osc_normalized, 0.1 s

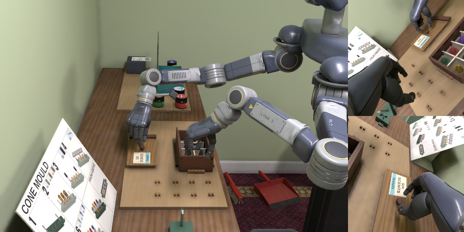R 640 -28 68, 1 0 -100, 34 94 0, 15, tips 15 25 125, 15 68 126, 6 44 74, -10 40 66, -22 39 59. L 459 192 147, 0 0 -100, -96 30 0, 27, tips 15 -18 125, 15 -76 126, 6 -43 74, -10 -40 66, -21 -39 60. Base. Camera 602 1225 755, -5 -91 -42, -100 4 4

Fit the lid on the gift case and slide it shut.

[-0.001, 0.000, -0.031, -0.002, 0.015, 0.014, 0.68, 0.000, 0.000, 0.000, 0.000, 0.000, 0.000, 0.000, 0.000, 0.000, 0.000, 0.000, 0.000, 0.000, 0.000, 0.000, 0.000, 0.000, 0.000, 0.000, 0.000, 0.000, 0.43, 0.000, 0.000, 0.000, 0.000, 0.000, 0.000, 0.000, 0.000, 0.000, 0.000, 0.000, 0.000, 0.000, 0.000, 0.000, 0.000, 0.000, 0.000]
